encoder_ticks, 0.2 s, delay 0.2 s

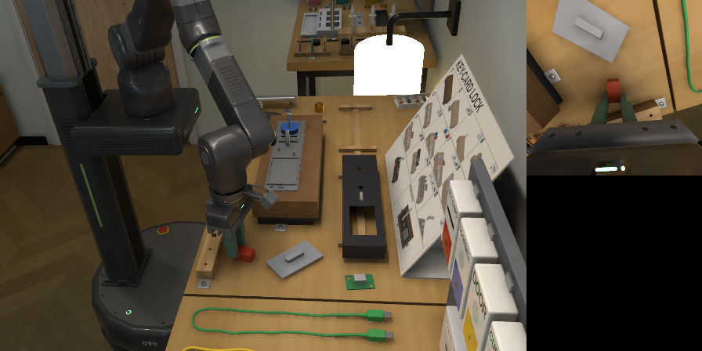R joints 51 61 69 0 50 -34, 382 -505 26, 0 0 -100, -29 -96 0, 21. Torso joints 486. Camera 584 -1263 721, -14 81 -56, 99 12 -8
2630,2739,2837,2047,2618,1660,21,486

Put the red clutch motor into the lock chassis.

2632,2736,2838,2052,2617,1655,17,486
